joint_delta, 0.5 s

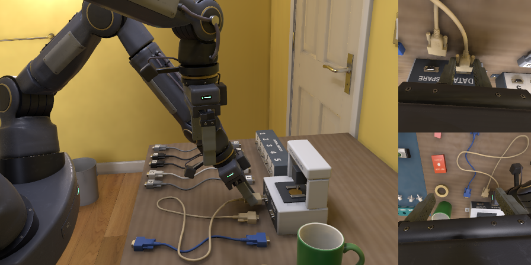R joints -18 26 0 95 -20 67 27, 457 -130 1046, 0 0 -100, 0 100 0, 110. L joints -36 65 -24 90 -40 8 54, 593 3 837, 50 -7 -86, 16 99 1, 31. Torso joints 537. Camera 357 -732 1304, 15 92 -36, 98 -17 -5

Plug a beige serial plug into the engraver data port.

R501502500497500501499500 L516508513470499514490469
